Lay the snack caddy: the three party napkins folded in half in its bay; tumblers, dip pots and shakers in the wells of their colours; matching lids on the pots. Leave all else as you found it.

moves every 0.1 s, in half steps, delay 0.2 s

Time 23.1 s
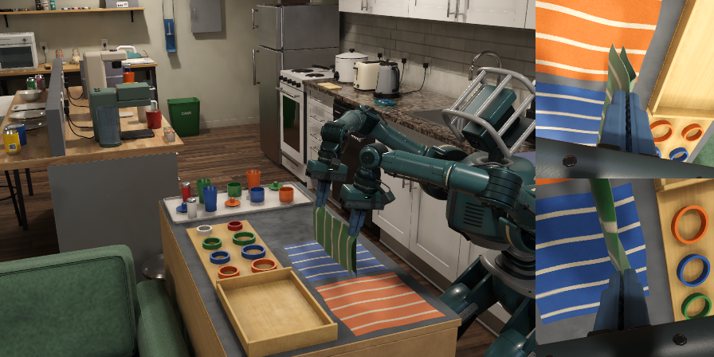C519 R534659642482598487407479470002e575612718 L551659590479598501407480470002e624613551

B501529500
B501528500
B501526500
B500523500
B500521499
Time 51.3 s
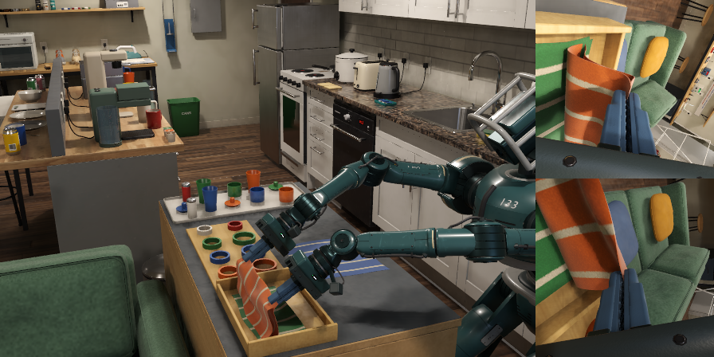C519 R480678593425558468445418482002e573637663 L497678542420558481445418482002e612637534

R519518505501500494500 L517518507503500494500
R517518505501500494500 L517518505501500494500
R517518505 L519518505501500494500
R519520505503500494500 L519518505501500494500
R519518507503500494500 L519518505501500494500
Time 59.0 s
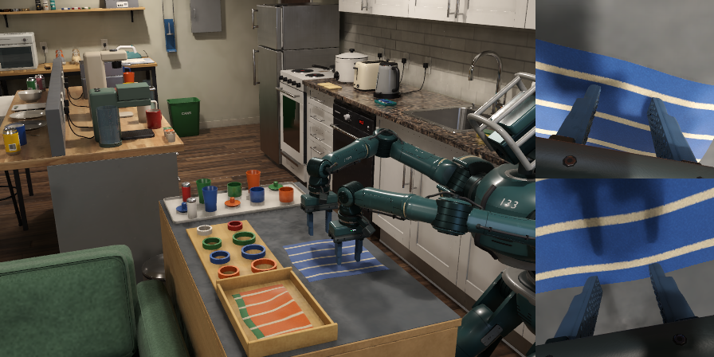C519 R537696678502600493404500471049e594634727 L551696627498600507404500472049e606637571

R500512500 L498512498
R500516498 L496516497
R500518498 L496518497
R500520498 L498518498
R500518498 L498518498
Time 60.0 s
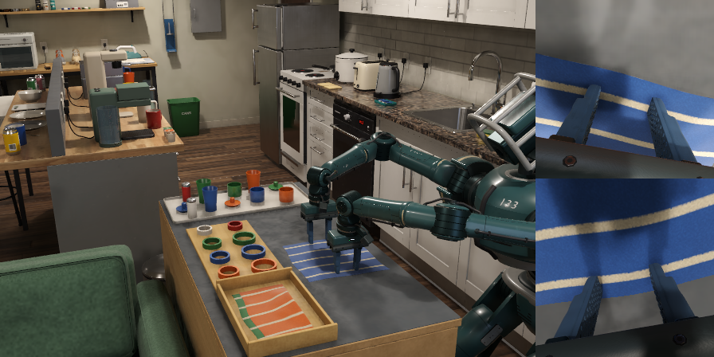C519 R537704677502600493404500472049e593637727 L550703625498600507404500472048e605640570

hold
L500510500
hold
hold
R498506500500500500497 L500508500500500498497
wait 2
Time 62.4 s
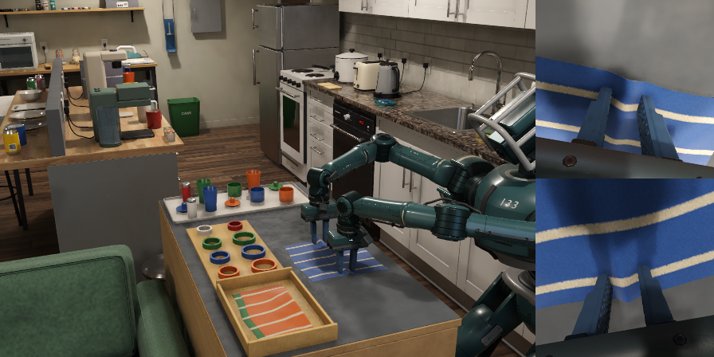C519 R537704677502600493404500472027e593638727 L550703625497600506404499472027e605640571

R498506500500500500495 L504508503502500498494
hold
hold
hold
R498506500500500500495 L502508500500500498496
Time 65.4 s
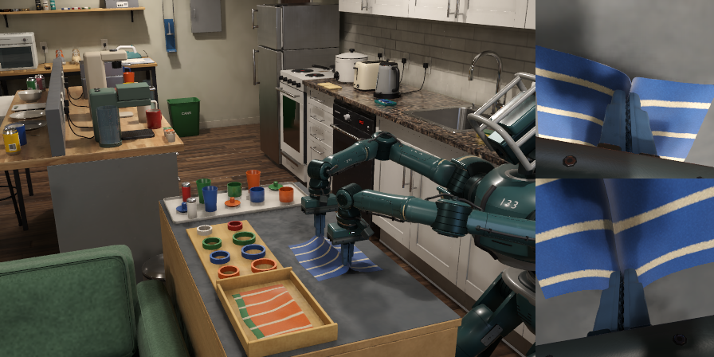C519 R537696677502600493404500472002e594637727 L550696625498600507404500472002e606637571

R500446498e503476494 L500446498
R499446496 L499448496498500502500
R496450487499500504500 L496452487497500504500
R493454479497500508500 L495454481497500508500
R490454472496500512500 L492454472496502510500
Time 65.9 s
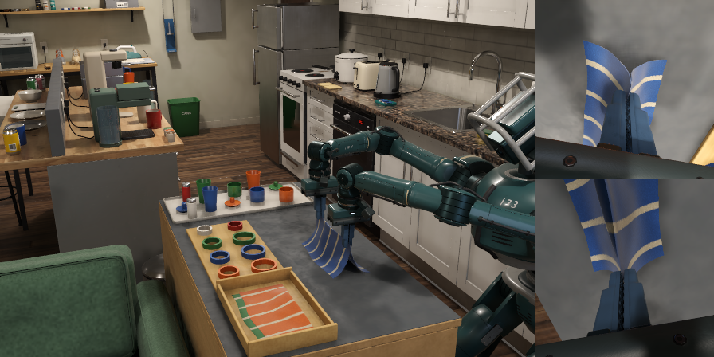C519 R537683677502600493404500472002e594631726 L550683625497600507404500472002e607630572

R489456468496502514500 L489456466496502512500
R488456464496502514500 L489458466496500514500
R488458464496500514500 L489458466496500514500
R488460464496500514500 L490460464496502514500
R488462462496500514500 L490464462496500514500
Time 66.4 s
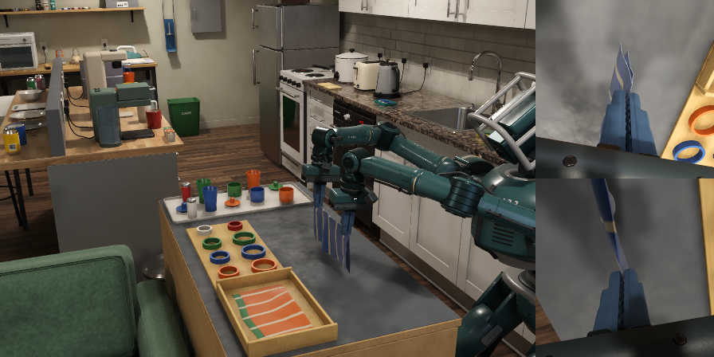C519 R534669669491599490404489473002e594627723 L548669617487599503405489473002e610623566

R486472457496500514500e495478479 L488474458498500514500e515474468
R485484453496500512500 L487484453496500512500
R486492449496500512500 L486490449496500512500
R484496447496498512500 L484494447496498512500
R484498445496498512500 L484496447496498512500
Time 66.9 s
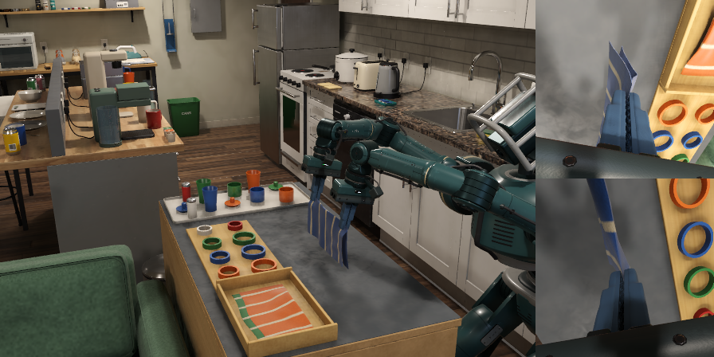C519 R531660659480597487406477473002e592622718 L545661608476597501406477474002e614616557

R484496445496500512500 L486498447496498512500
R484496445496500512500 L486498445496498512500
R484498445496498512500 L486498445496498512500
R484498445496498514500 L486496447498498512500
R486498447496498514500 L486496447496498512500
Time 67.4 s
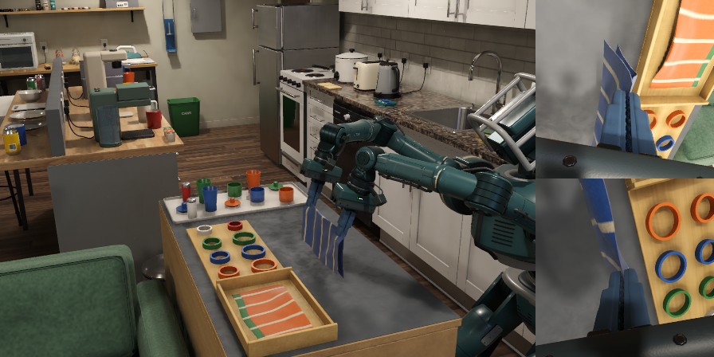C519 R526659643469594483410466474002e588620710 L541659592465594496410465474002e617614546

R486496447496498512500 L486496445496500512500
R484496445496498512500e490486462 L486498445496500512500
R484496445496498512500 L484496445496498512500
R486496445496498512500 L486496447496498512500
R484496447496500512500 L486496447496498512500
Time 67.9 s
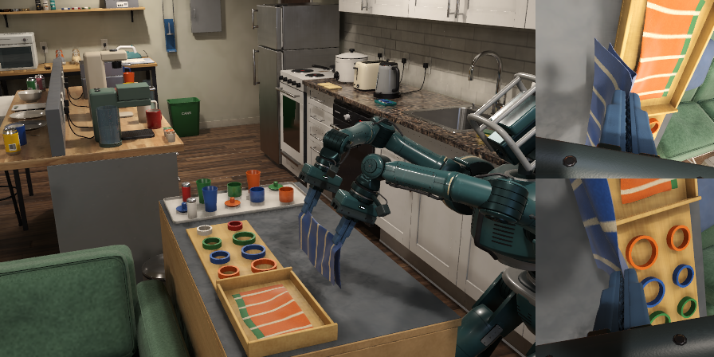C519 R522658628459589480415455474002e585618701 L537658577455589493415455474002e621614535

R482496447496500512500 L484496445496498512500
R480498448496498514500 L480496448496498512500
R473498453496498514500 L473500455496500514500
R464498460496500515500 L464500460496500515500
R457500463496500515500 L457500463496500515500
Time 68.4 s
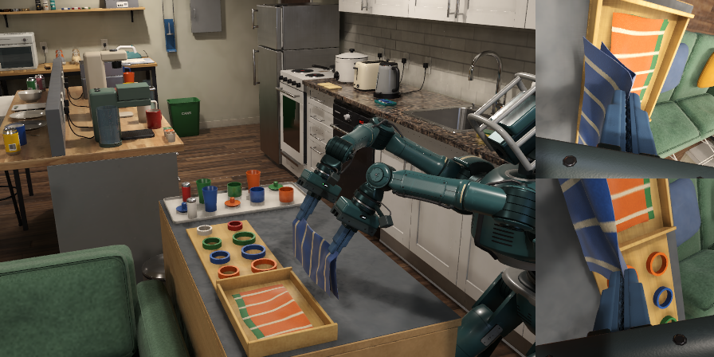C519 R517657613450583476420445474002e582616690 L533657562446583489420445474002e625615527

R455500467495500517500 L453500466496500515500
R452500468493500517500 L452500468495500517500
R452500470493500517500 L452500470495498517500
R452500472495500517500 L450502470496498515500e486510510
R449502476496500515500 L447504475496500515500
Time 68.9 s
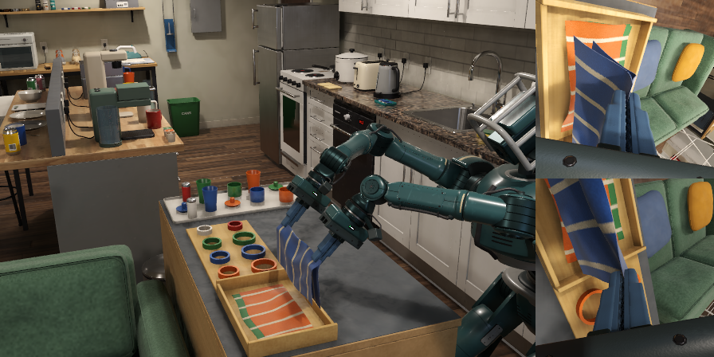C519 R507657603440575473428434477002e579619681 L523657553436575487428434477002e624619526

R449502478496500515500 L447504479496500515500
R446504481496500515500 L446506481496500515500
R446506483496498515500 L448506484494500515500
R446506483494498515500 L446508483494500515500
R448504484494500515500 L446508485496500515500
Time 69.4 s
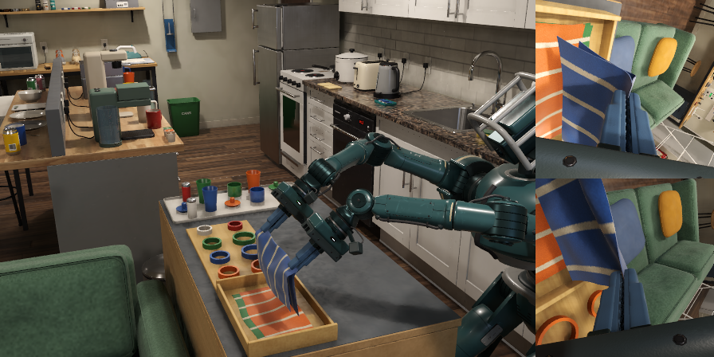C519 R491658596429564470439423480002e576624671 L507658545425564483439423480002e619624530

R450508484496500514500 L450512484498500514500
R454514485496500512500 L454516485498500512500
R463524488496500510500 L461524488496500510500
R471530491 L471530493
R479530495499500504500 L479530495
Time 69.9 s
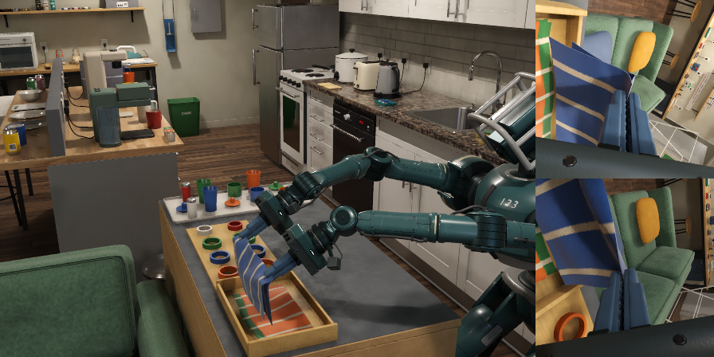C519 R477661592422553467449415484002e574633661 L493661541417553481450415484002e612633537

R483528495 L483528493500498502500
R485524496 L487526494
R489520494 L488522496500500502500
R492514497 L490516496
R494510499 L494512499
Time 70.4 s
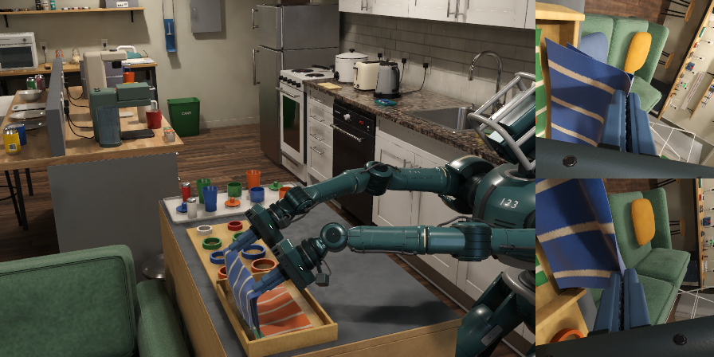C519 R471669590420550466452414484002e575642653 L487669539416550480452414485002e608641544

R496506501
hold
hold
hold
hold
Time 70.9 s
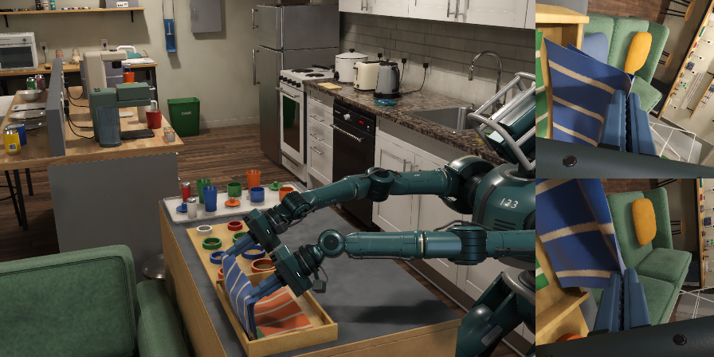C519 R469672590420550466452414485002e575644650 L486672539416550480452413485002e607644546

hold
hold
hold
hold
hold
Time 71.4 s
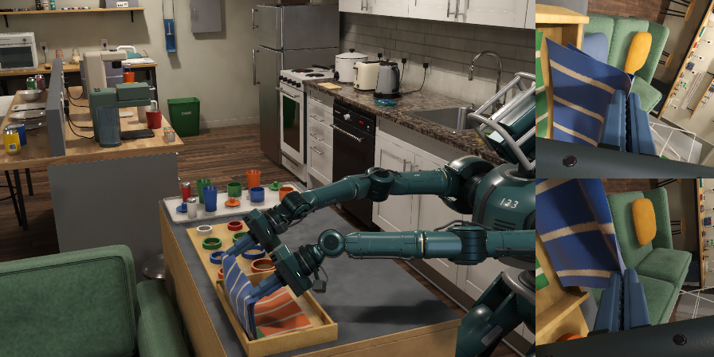C519 R469672590420550466452414484002e575644650 L486671539416550480452413485002e607644546

R500502500 L500504500
R502506500 L502508502500500498500
R504512501501500496500 L504512503501500496500
R506514503503500494500 L506514503503500496500
R512518504503500494500 L512516504503500494500
R515518506503500494500 L515516504501500492500
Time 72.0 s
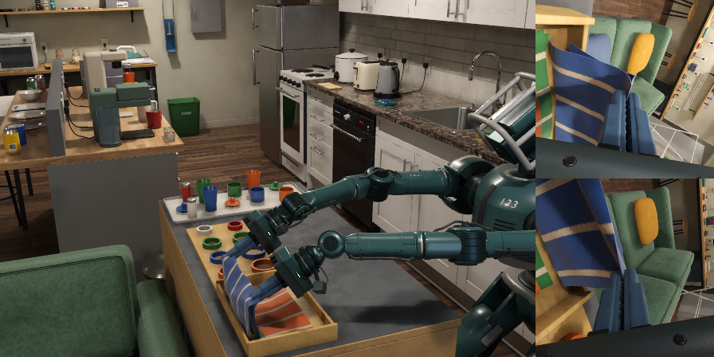C519 R470673590421551467451414484002e575644651 L486673539416551480451414485002e607644546

R517516507501500494500 L517514509501500492500
R519516505501500492500 L519516507503500494500
R521516505503500492500 L521516505503500494500
R521516507503500492500 L521516505501500492500
R521518507501500492500 L521516507501500492500
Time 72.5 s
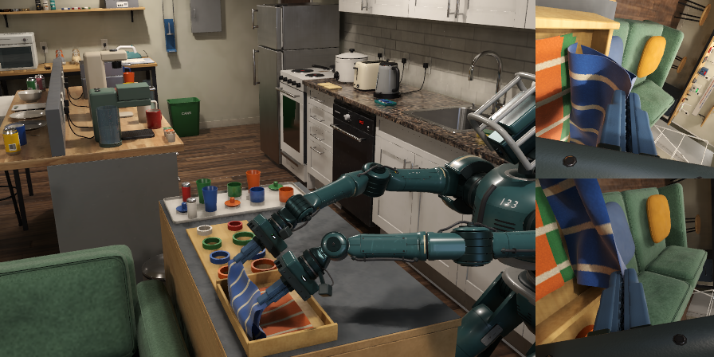C519 R474678591424557468446418482002e574643656 L491678541420557481446418482002e608642541

R519518507501500492500 L521516507503500492500
R519518505503500494500 L521516505503500492500
R519516507503500494500 L519516505503502492500
R519518507501500492500 L519518505501502494500
R519518505503500492500e502490511 L519518507501500494500
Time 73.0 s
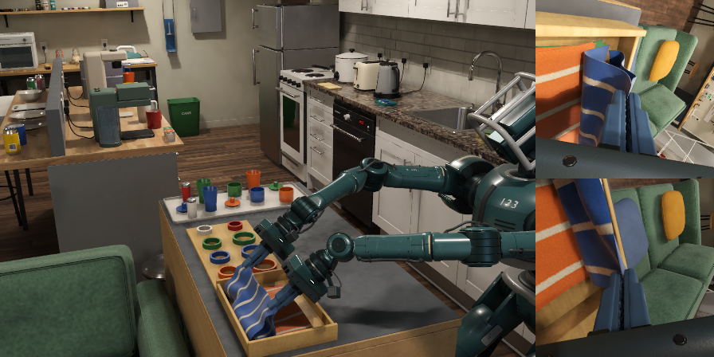C519 R480683593428562469441422481002e573641662 L497682542424563482440422481002e610640536

R519518505503500492500 L519518505503500492500
R519518505501500492500 L519518505503500492500
R519518507501500494500 L519518507501500492500
R519518507503500494500 L521518507501500494500
R519518507503500492500 L521516505503500494500
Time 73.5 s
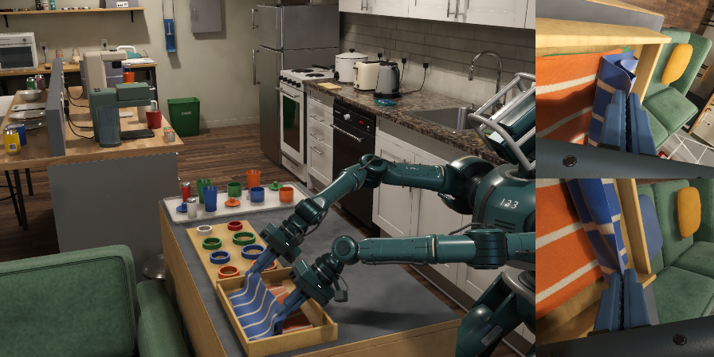C519 R486687595433568470435426479002e573639665 L502688544428568484436426479002e612640532

R519518505 L519516505503500494500
R519518505501500494500 L519514507501500494500
R521516505 L519514505501500494500e505490495
R521516505503500496500 L519516505
R519516507503500496500 L521516505501500496500
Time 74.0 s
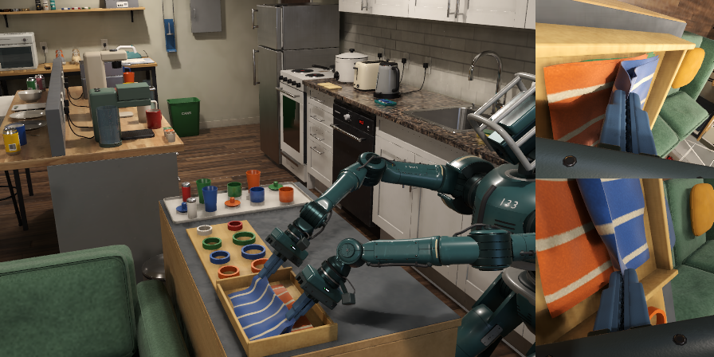C519 R491692596436572472432430478002e572638669 L508692546432572485432430478002e614639529

R517514505501500496500 L517514505501500496500
R514510504501500496500 L514510504503500496500
R510508504 L512508504
R508506503500500498500 L508506503500500498500
L504504501
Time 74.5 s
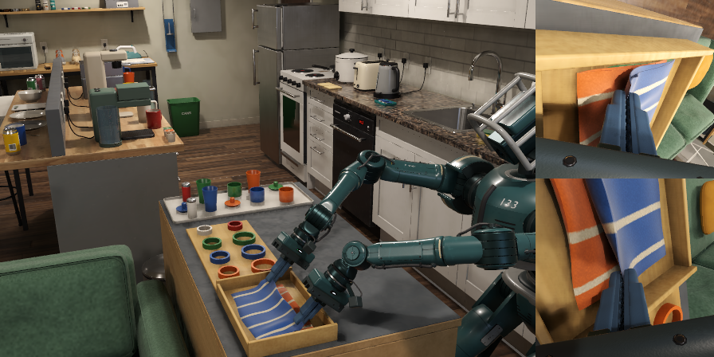C519 R496696598438574473430433477002e572638672 L512696547434574486430433477002e615638527

hold
L500500500
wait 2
R502502500 L502500500
R504502501500500500510 L504502501500500500510
R504502501500500500507 L504502501500500500507
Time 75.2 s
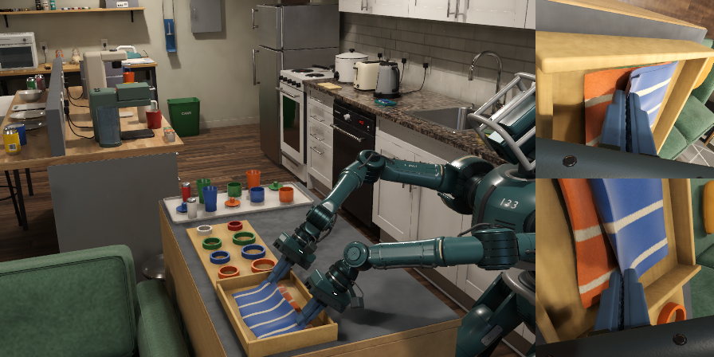C519 R497696598439574473429433477002e572638672 L513696547434574486429433477002e616637527

R504500501500500500509 L504500503500500500508
hold
L502500500
hold
R502500500500500500503 L500500500500500500503
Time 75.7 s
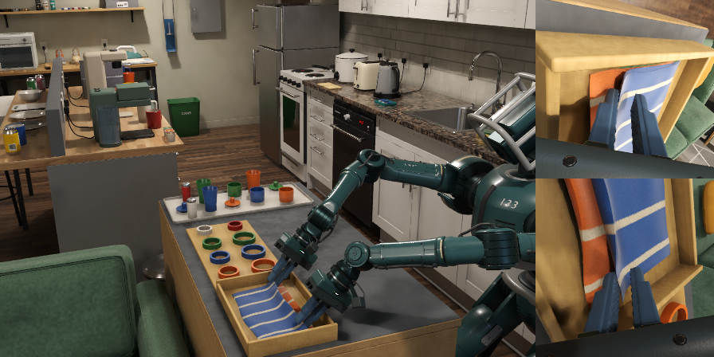C519 R498696598439574472429433477015e572637673 L514696548434574486429433477015e616637526

R502498500 L500498500
R502496502 L502496500
R504494503 L504494501
R504494501 L504494501
R502496500 L504496501
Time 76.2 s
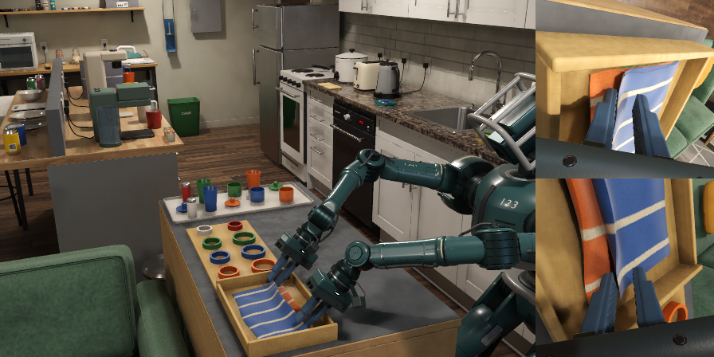C519 R498696598439574472429433477018e572637673 L514696548434574486429433477018e616637526

hold
hold
hold
hold
R508492501 L506492503
R515482504500500498500 L515480504500500498500
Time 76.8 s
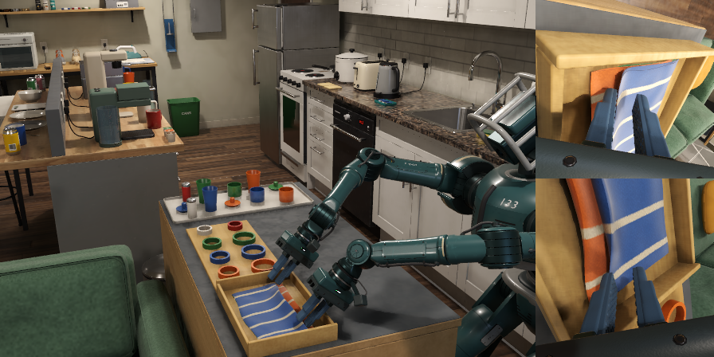C519 R498695599439574472429433477018e573636674 L515695548434574486429433477018e617636526

R525470508 L525468506
R533462509503500496503 L531462509501500496503
R543454513503500492500 L543454513501500494500
R550448514504500490504 L552446516504500490505
R558448519504500488500 L558446517504500488500
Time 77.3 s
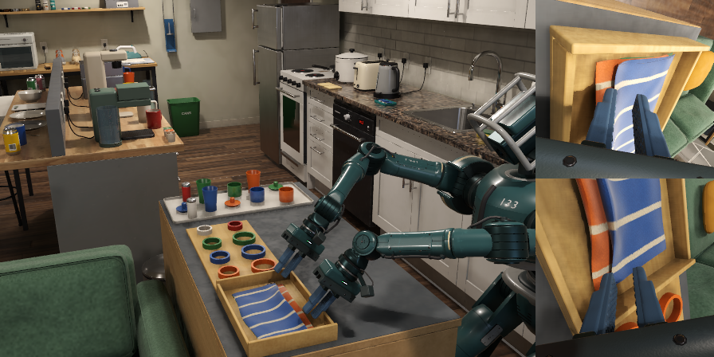C519 R504689600440575473428434477021e574632678 L520689549436575486428434477020e620631523

R560454520504502486505e518460525 L560452518504502486505
R555460521502504486500 L558460515504502485500
R549464524500508486504 L557466513504502485503
R535476532496516489500 L549476508504502486500
R522486538493524493503 L540486500502504490503e522482489
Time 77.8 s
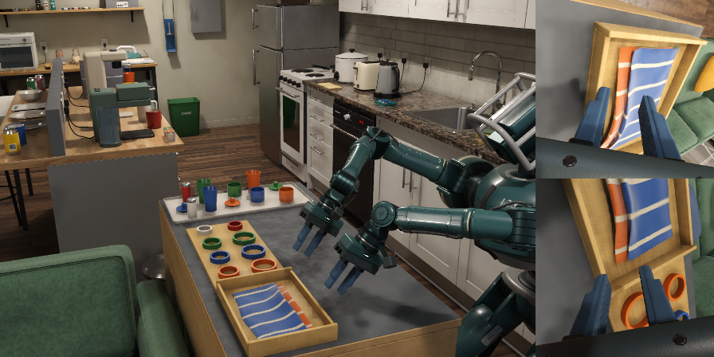C519 R519676605448582476422443476030e578622686 L535676553444582489422443475030e628622518

R514490541491528494500 L535492497502506490500e520488489
R509494544488530496503 L533496495502506490503
R507494544486530496500 L533498495501506492500
R507496544486530496503 L533496495501506492504
R507494544488532496500 L533496495499506492500
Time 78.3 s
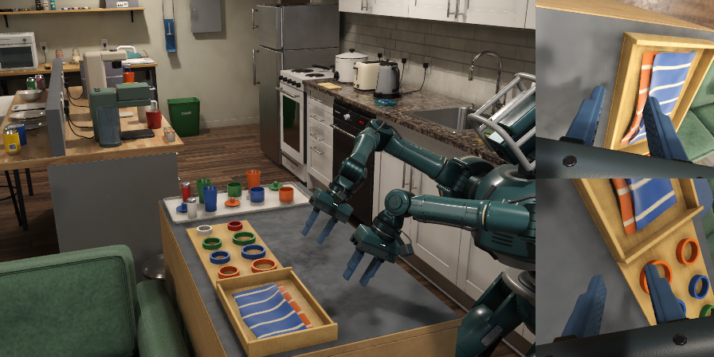C519 R525671614449584481415447495040e582618694 L546672554451587493416451477039e633619515

R507494544488532496503 L531496495499506492503
R509494544488530496500 L531496495501506492500
R509496544488530496503e516494529 L533498495501506492503
R509496544488532496500 L533498493501506492500
R507494544488532496503 L533496493501506492503
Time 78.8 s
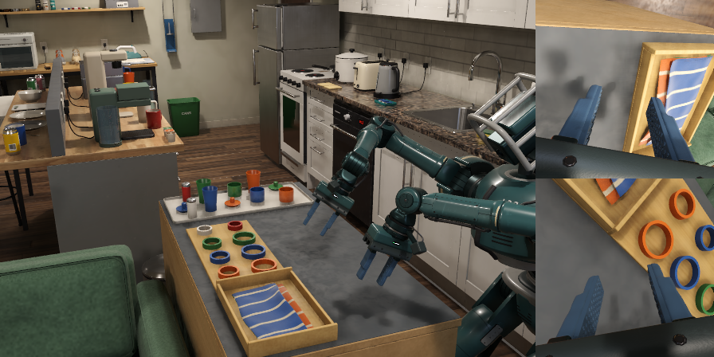C519 R528669627447583487417452529046e585618703 L556671553458591496411458482046e638619510

R507494544488530498500 L531496495501506492500
R509494544488530498503 L533496495501506492503
R509496544488532496500 L533496495501506492500
R509496544488532496504 L533496495501506492503
R509494544488530496500 L531498495499506492500
